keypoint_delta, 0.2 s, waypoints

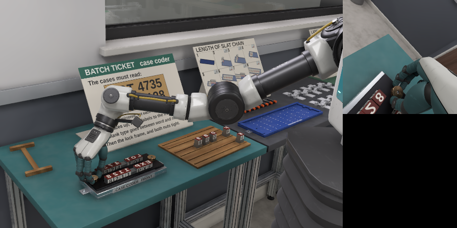R -192 596 945, -1 100 0, -59 0 -81, 18, tips 15 29 124, 24 61 125, 6 63 125, -10 41 62, -21 40 56. Base. Camera 637, 2 38 92, 100 -5 0

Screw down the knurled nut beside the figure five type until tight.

R500500500495500484508500514t501517495i498493498m500493498r500501499l500501499 B500500500
